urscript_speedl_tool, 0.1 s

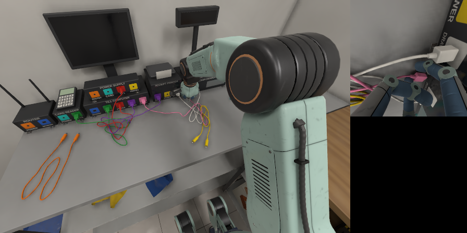R 73 479 580, 4 93 36, 11 -37 92, 31, tips 0 28 102, 18 11 146, -18 11 147. Base. Head -21 47. Camera 490, 0 73 68, 100 0 0

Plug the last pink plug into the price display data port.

speedl(in_tool([-0.020, 0.002, 0.001, 0.00, 0.00, 0.00]), a=5)
rq_move(201)
set_thumb([0.000, 0.000, 0.000])
set_index([0.000, 0.000, 0.000])
set_middle([0.000, 0.000, 0.000])
set_base([0.000, 0.000, 0.00])
set_head([0.00, 0.00])
